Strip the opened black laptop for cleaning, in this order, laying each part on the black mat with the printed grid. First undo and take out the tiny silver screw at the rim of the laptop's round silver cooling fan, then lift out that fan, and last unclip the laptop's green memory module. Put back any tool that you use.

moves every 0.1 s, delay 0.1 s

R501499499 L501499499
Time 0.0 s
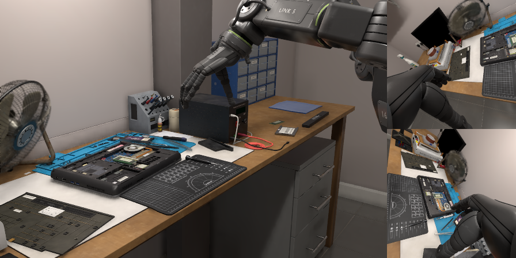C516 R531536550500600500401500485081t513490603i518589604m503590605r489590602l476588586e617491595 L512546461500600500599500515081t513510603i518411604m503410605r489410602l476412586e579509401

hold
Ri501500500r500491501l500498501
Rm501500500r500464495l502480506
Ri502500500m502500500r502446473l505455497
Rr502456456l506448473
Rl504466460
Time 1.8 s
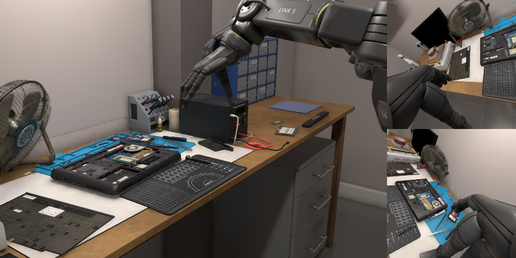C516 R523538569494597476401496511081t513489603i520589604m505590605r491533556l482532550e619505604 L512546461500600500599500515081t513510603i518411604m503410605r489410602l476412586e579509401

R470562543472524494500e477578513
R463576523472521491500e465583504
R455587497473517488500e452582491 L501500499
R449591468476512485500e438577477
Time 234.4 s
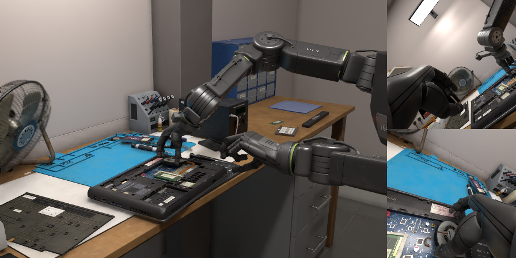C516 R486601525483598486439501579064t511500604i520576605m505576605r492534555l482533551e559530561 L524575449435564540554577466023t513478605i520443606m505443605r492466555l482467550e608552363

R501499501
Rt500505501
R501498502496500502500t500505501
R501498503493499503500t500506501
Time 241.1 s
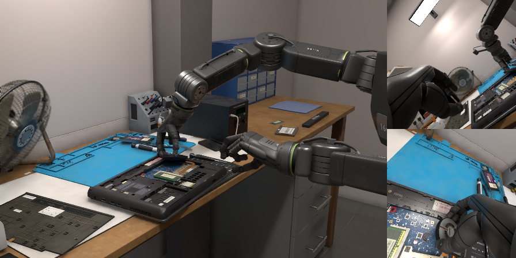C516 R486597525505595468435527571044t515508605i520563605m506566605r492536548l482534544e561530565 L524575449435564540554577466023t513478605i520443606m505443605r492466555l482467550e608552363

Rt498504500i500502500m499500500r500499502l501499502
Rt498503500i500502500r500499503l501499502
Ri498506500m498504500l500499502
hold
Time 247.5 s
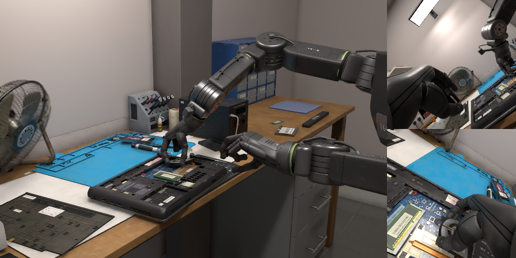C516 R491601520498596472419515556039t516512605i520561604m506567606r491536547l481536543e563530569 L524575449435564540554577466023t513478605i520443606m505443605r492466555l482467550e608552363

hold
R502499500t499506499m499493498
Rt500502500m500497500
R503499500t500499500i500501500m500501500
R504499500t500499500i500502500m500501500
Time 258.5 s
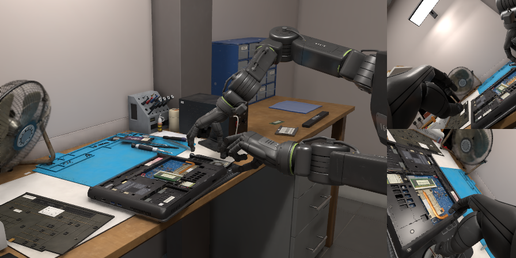C516 R511593524497600498400497505060t513503605i520575605m506575605r492534555l482533550e575527585 L524575449435564540555577466023t513478605i520443606m505443605r492466555l482467550e608552363

R481499486500477501500
R481499486501478500500
R480499485501477500500
R480499485501477500500
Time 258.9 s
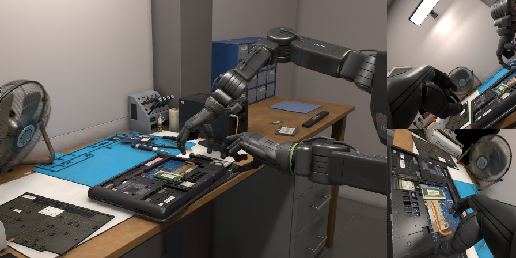C516 R505593519498600499402497479060t513503605i520575605m506575605r492534555l482533550e573527583 L524575449435564540555577466023t513478605i520443606m505443605r492466555l482467550e608552363

R480499485500477500500
R480499485500478500500e487500483
R480498485500478500500
R480498485500478500500
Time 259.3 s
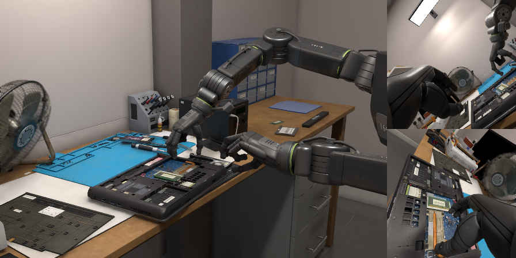C516 R498593514499600499411499454060t513503605i520575605m506575605r492534555l482533550e569527578 L524575449435564540555577466023t513478605i520443606m505443605r492466555l482467550e608552363

R480498485500477500500
R480498486501477500500
R481498486501477501500
R481498485501478501500
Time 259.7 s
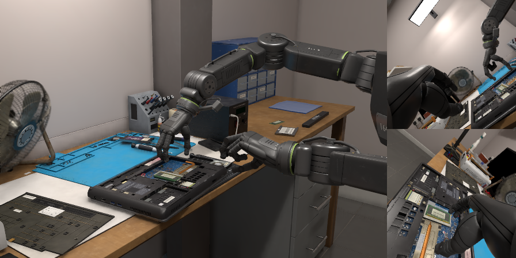C516 R490593508500600500428500430060t513503605i520575605m506575605r492534555l482533550e563532571 L524575449435564540555577466023t513478605i520443606m505443605r492466555l482467550e608552363

R481499486500478501500
R484499488500481500500
R489500491500486500500
R494500494500491500500
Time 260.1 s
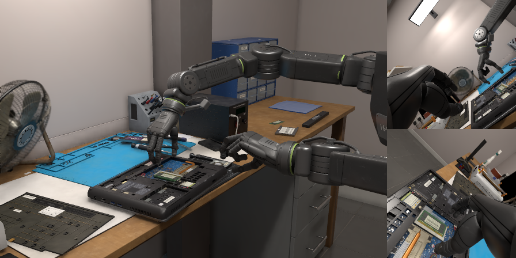C516 R485593504500600500444500417060t513503605i520575605m506575605r492534555l482533550e559538564 L524575449435564540555577466023t513478605i520443606m505443605r492466555l482467550e608552363

hold
hold
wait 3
Rt500499500i499502500m499495499
Rt500494500i497507500m498481492
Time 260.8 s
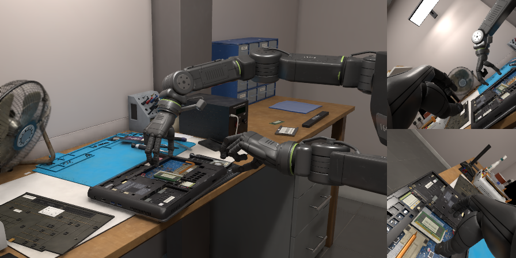C516 R484593503500600500449500414060t513503605i520575605m506575605r492534555l482533550e558540561 L524575449435564540554577466023t513478605i520443606m505443605r492466555l482467550e608552363

Rt500490499i494511499m499465474
Rt500488499i494511499m500468463
Rm501481470
Ri498503499
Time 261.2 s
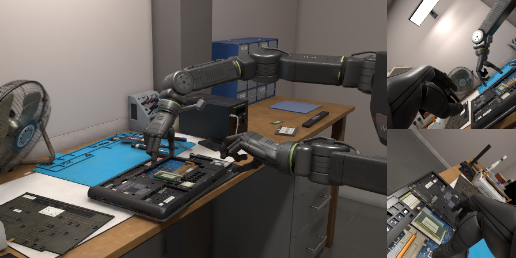C516 R484593503500600500449500414057t513494604i515586605m504542582r492534555l482533550e558540561 L524575449435564540555577466023t513478605i520443606m505443605r492466555l482467550e608552363

Rm501498494
Rm500500495
hold
hold
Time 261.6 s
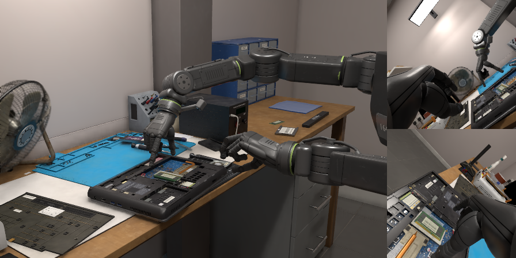C516 R484593503500600500449500414060t513490603i513589604m505536564r492534555l482533550e558540561 L524575449435564540554577466023t513478605i520443606m505443605r492466555l482467550e608552363

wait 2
R501501500t500508501i500491500
R501503500t500511497i500485492
R501505500t500514492i500484488
R500507501t500512487i500489488
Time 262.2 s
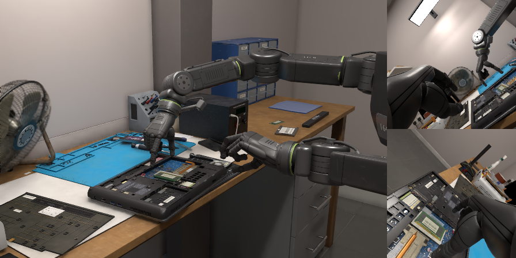C516 R484593503500600500449500414049t513496604i513579603m505537562r492534555l482533550e558540560 L524575449435564540554577466023t513478605i520443606m505443605r492466555l482467550e608552363

R500508501t500511489i500497494
R500509501t500504494i500496498
R500509500t500503497
R500509500t500502499i500495499
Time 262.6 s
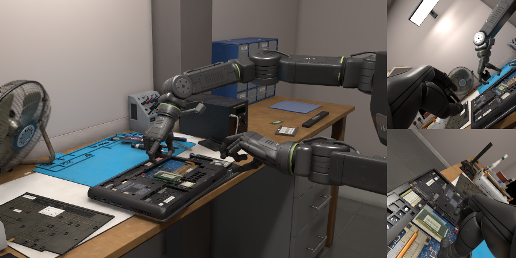C516 R483596503500600500449500414030t513510591i513569592m505537562r492534555l482533550e557542560 L524575449435564540555577466023t513478605i520443606m505443605r492466555l482467550e608552363

R500509500t500511498i501490497m501500498r500500498l501500498
R500509501t500503500i500498500m501500500r500499500l501500500e498503497
R500508501t500499500i499502501m500500501
R500507501i499505502r500500501l500500501
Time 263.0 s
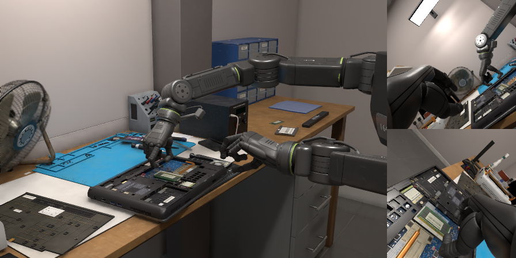C516 R483599503500600500449500414019t513517590i514561590m505537561r492534554l482533549e557543559 L524575449435564540555577466023t513478605i520443606m505443605r492466555l482467550e608552363

R500506500
R500505500t500499500i500501500
R501503500
hold
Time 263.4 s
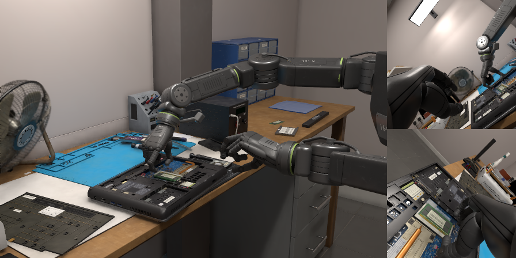C516 R482602504500600500449500414026t513513590i513565592m505537563r492534555l482533550e557544559 L524575449435564540555577466023t513478605i520443606m505443605r492466555l482467550e608552363

hold
hold
R501501500
R501503500
R500505500
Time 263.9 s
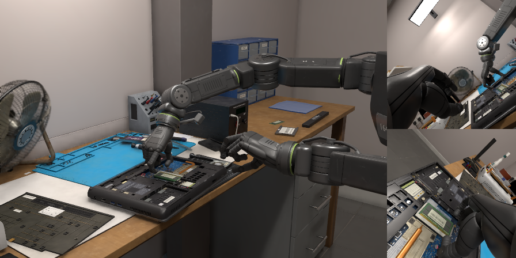C516 R482602504500600500449500414026t513513590i513566592m505537563r492534555l482533550e557544559 L524575449435564540554577466023t513478605i520443606m505443605r492466555l482467550e608552363

R501506500
R501506500
R501505500
R501503500
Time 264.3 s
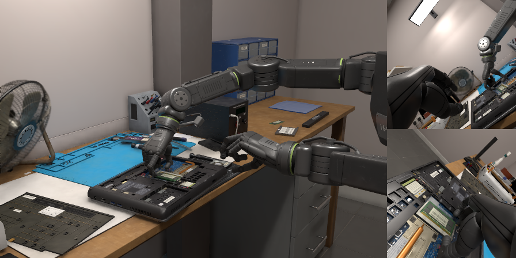C516 R482604503500600500449500414026t513513590i513566592m505537563r492534555l482533550e557546558 L524575449435564540555577466023t513478605i520443606m505443605r492466555l482467550e608552363

R501503501
hold
R501502500
R501501500
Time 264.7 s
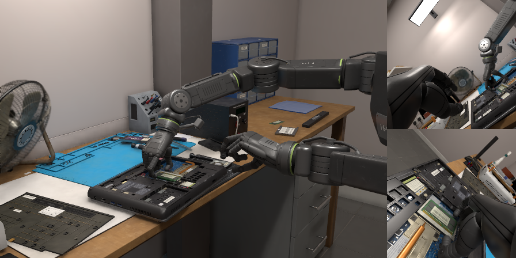C516 R482606504500600500449500414026t513513590i513566592m505537563r492534555l482533550e557547558 L524575449435564540554577466023t513478605i520443606m505443605r492466555l482467550e608552363

hold
hold
hold
R502500500t501504500i501495500
R503500501
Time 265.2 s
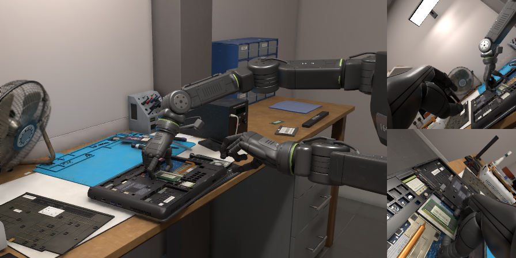C516 R482606503500600500449500414025t513513590i513565592m505537563r492534555l482533550e557547558 L524575449435564540554577466023t513478605i520443606m505443605r492466555l482467550e608552363

Ri500495500
R502500501t500502500i500499500
Rt500501500
Rt500507498i502490496m500500498r500500499l500500499
Rt501517495i503481491m500500497r500500497l500500498
Rt502524491i505475486
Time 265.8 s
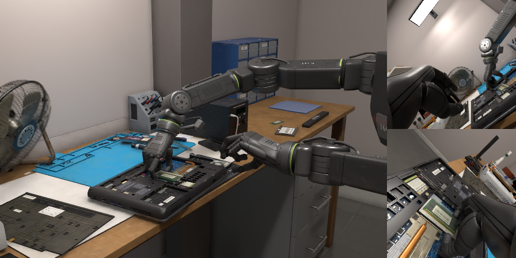C516 R482606504500600500449500414020t514517590i514562592m505537562r492534555l482533550e557547558 L524575449435564540554577466023t513478605i520443606m505443605r492466555l482467550e608552363

Rt503524491m500500497l501500498
Rt503525489i506474485r500500498l501500498
Rm500500497r500500498
Rt503525490i505475486r500500498l500500498
R501499500t503523490m500500497r500500498l500500498
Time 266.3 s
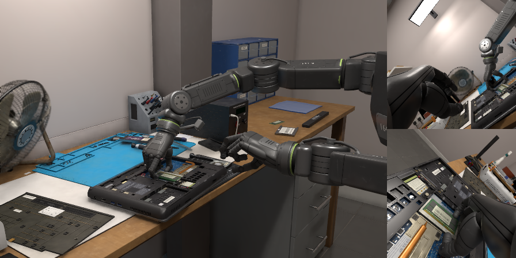C516 R482606504500600500449501414019t513517591i514561592m505537558r492534551l483533547e557547558 L524575449435564540554577466023t513478605i520443606m505443605r492466555l482467550e608552363

R501499500t503522491i505476487r499500498
R502498500t502521491i504477488m500500498r499500498l500500498
R502497500t502520492i504479489m500500498r500501498
Rt502518493i504480490l500501499
R501496500t502517494i504481491m500501498r500501499l500501499
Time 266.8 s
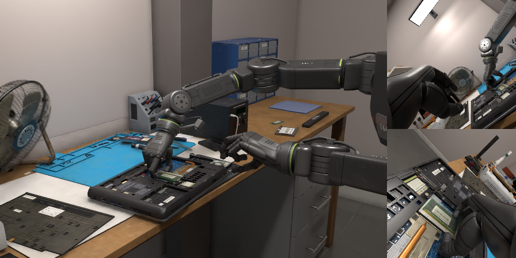C516 R482606504500600500449501414019t514518591i514561592m505537554r492534549l482533544e557547558 L524575449435564540555577466023t513478605i520443606m505443605r492466555l482467550e608552363

R502495500t501516494r500501499
Rt500515494i499483492l500501499
R502495500t500513495i499485493
Rt502512495i500486493r499501499
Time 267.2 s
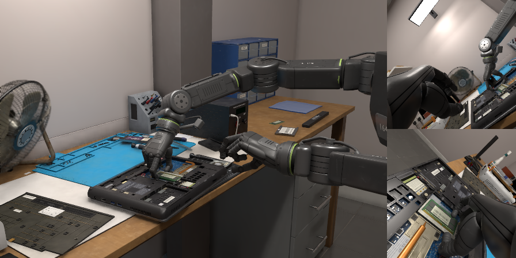C516 R482606504501600500449500414019t514518591i516560593m505538553r492535547l482534543e557546558 L524575449435564540555577466023t513478605i520443606m505443605r492466555l482467550e608552363

Rt502511496i501487494
Rt502510496
Ri501488495
Rt502509496i502489495
Rt502511496i502487494r500500501
Rt503520492i504480489m500500501l500500501
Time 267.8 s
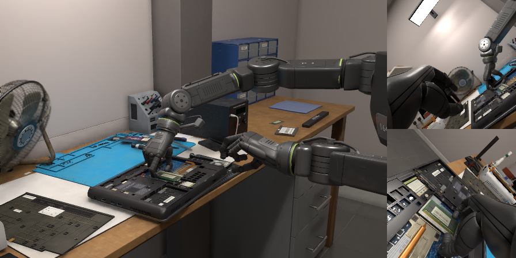C516 R483605503501600500449501414019t514517591i514560593m505538553r491536547l482535543e557546558 L524575449435564540555577466023t513478605i520443606m505443605r492466555l482467550e608552363

Rt503525488i505475484
hold
Rt502527486i503473482l500500499
Ri505473483m500500499r500500499
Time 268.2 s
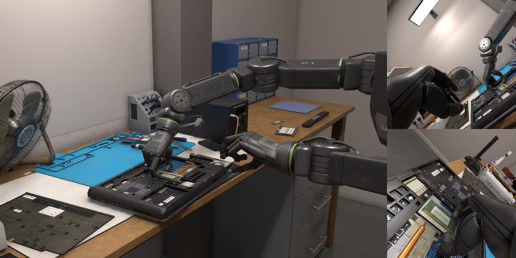C516 R483605504501600500449501414019t514518591i515560592m505538553r491536548l481535544e557546558 L524575449435564540555577466023t513478605i520443606m505443605r492466555l482467550e608552363

R501496501t503526486i505475484
Rt503526487i505476485
R501497498t499493502i497515509m500499510r500498509l501498507
hold
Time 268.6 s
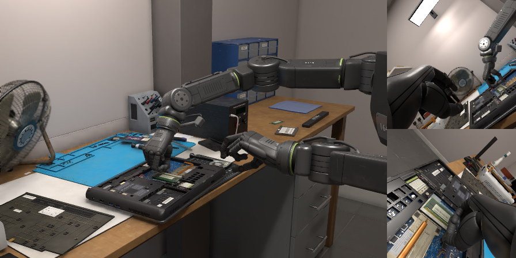C516 R482604504500600500449500414000t515533586i518540579m505538553r491536547l481535543e557546559 L524575450435564540554577466023t513478605i520443606m505443605r492466555l482467550e608552363

Rr500499507
Rt500495502m500500502
R501499500t499494502i499506501
R501498499t499490501i499510500
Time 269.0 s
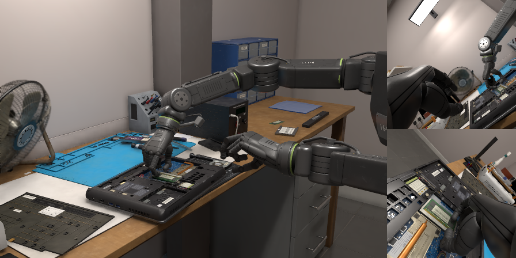C516 R482604504500600500449500414010t515523589i515555591m505537562r491534555l482533549e557546558 L524575449435564540555577466023t513478605i520443606m505443605r492466555l482467550e608552363

R501497498t499490501
R500497498t499494500i499506500
R500498497
R499499497
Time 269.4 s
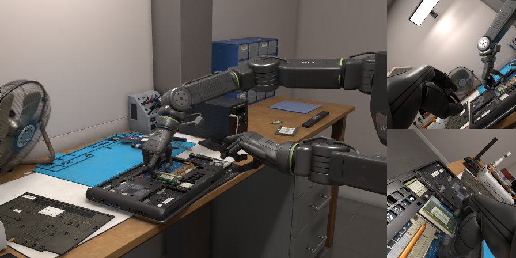C516 R482604503500600500449500414024t513514591i513565591m505536562r491534555l482533550e557546558 L524575449435564540554577466023t513478605i520443606m505443605r492466555l482467550e608552363

R500500498
R500502499
R501504500
R501505500
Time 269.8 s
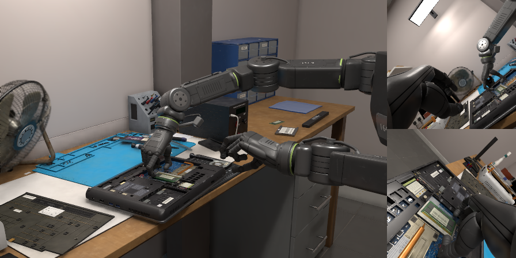C516 R482604502500600500449500414025t513514590i513565591m505536562r491534555l482533550e556546557 L524575449435564540554577466023t513478605i520443606m505443605r492466555l482467550e608552363

R501505500
R501504500
R501503501
hold
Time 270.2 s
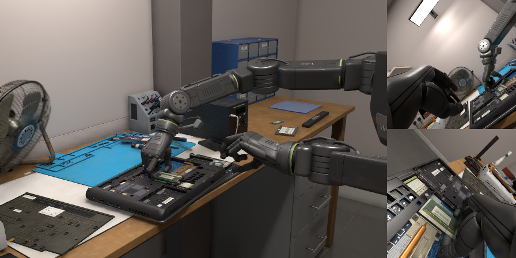C516 R482606502500600500449500414025t513514590i513565591m505536562r491534555l482533550e556547556 L524575449435564540554577466023t513478605i520443606m505443605r492466555l482467550e608552363

hold
R502500500
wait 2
Rt500501500i500499500
Rt501504500i501495500
hold
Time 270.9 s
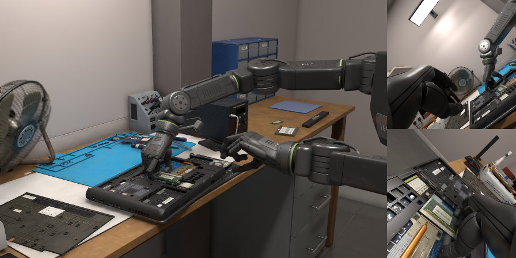C516 R482607502500600500449500414024t513514590i513565591m505536562r491534555l482533550e556548557 L524575449435564540554577466023t513478605i520443606m505443605r492466555l482467550e608552363

Rt501504500i501495500
Rt500500501i499500500
Rt500500499i500498500
Rt500502499i501496499m500500497r500500497l500500498
Rl501500498
Rt500503500i501494499
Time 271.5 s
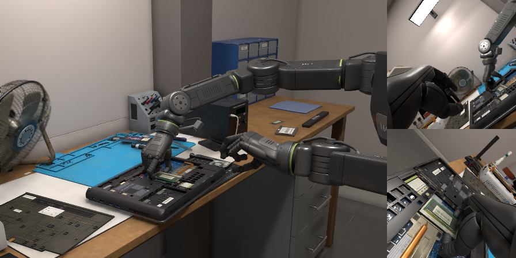C516 R482607502500600500449500414020t514516590i514562591m505536561r491534555l482533549e556548557 L524575449435564540554577466023t513478605i520443606m505443605r492466555l482467550e608552363

Rt500503499m500500497r500500498l501501498 L501499500
Rr500500498l500500498
Rm500500497r500500498l500500498
Rm500500497r500500498l500500498
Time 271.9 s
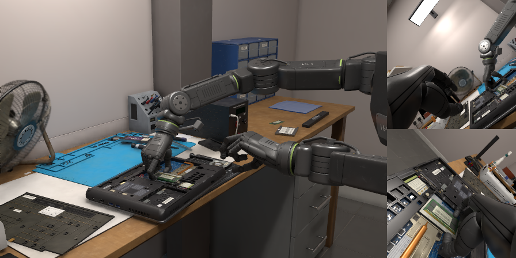C516 R482607502500600500449500414019t514517590i514562591m505536557r492534551l482533546e556548557 L524575449435564540554577466023t513478605i520443606m505443605r492466555l482467550e608552363

Rt500503500r500501498
Rm500501498l500501499
R501499501
R501498501
R501497501r500501499l500501499
R501496501
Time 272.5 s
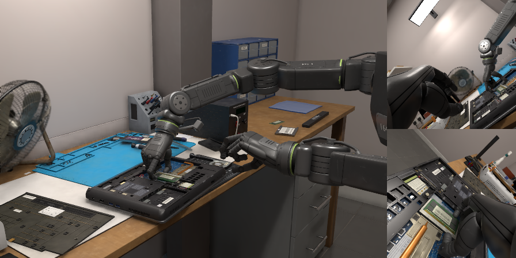C516 R482606502500600500449500414020t513517591i514562591m505537554r492535549l482534544e556548557 L524575449435564540554577466023t513478605i520443606m505443605r492466555l482467550e608552363

R501495501
hold
hold
hold
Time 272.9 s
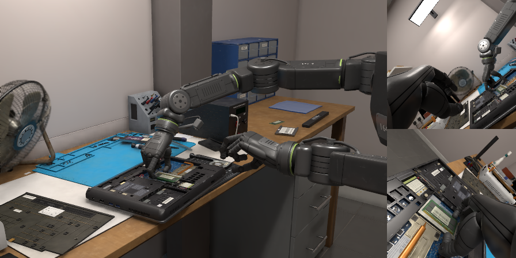C516 R482605502500600500449500414019t514518591i514561592m505537554r492535548l482535543e556547557 L524575449435564540554577466023t513478605i520443606m505443605r492466555l482467550e608552363

Rt500502499i500497499
Rt500501500i500499500
Rt500499500i500501500
Rt500498500i500502500
R502499500t500497500i500503500
Rt500496500i500503500
Rm500500501r500500501l500500501
R501499500m500499504r500498502l500500502
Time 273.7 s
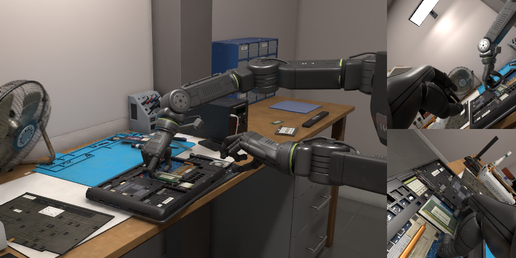C516 R482605502500600500449500414023t513515591i514564592m505537554r492535548l482535543e556547557 L524575449435564540554577466023t513478605i520443606m505443605r492466555l482467550e608552363

R501498500m500500505r500498503l500498504
R501494500i499500500m500500505r500498503l500499503
R501490500m500500505r500499503
R501485500l500500501
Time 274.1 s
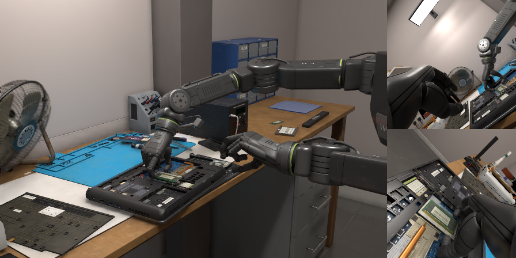C516 R482605502500600500449500414025t514513591i514565592m505537559r492533551l481533547e556547557 L524575449435564540555577466023t513478605i520443606m505443605r492466555l482467550e608552363

R501483500r500500502l500500501
R502487500r500501503l501499503
R502492501
Rl501500501
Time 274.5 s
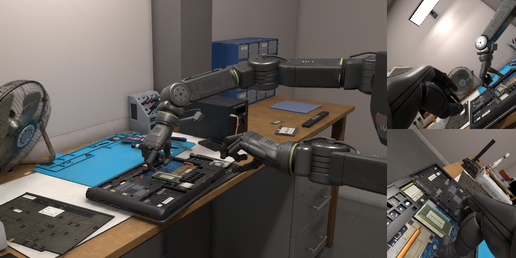C516 R482600502500600500449500414025t514513591i513565592m505537562r492533554l482533548e557544558 L524575449435564540554577466023t513478605i520443606m505443605r492466555l482467550e608552363

hold
R501499500
hold
Rt500499502i500502503m500500502l500499500
Rt500495508i501508509m499502513
Rt501487512i502517512m499512531
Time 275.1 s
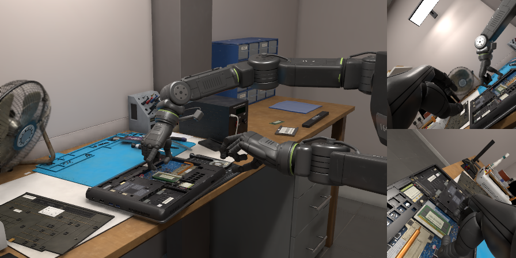C516 R482600502500600500449500414026t514513592i513567594m505537563r492534556l482533550e557544558 L524575449435564540554577466023t513478605i520443606m505443605r492466555l482467550e608552363

Rt500480510i503517509m500538539
Rt500482505i505512504m501549529
Rt500490501i503504501m501541512
Rt499496500i504504500m501522501
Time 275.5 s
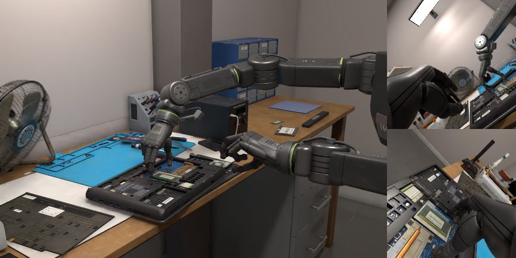C516 R482600502500600500449500414069t514494603i516585605m504568604r492534556l482532550e557544558 L524575449435564540554577466023t513478605i520443606m505443605r492466555l482467550e608552363

Rt499498500
hold
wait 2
R502500499t500501500i500497501m500498500
R503500499t500506501i500491501m500492500
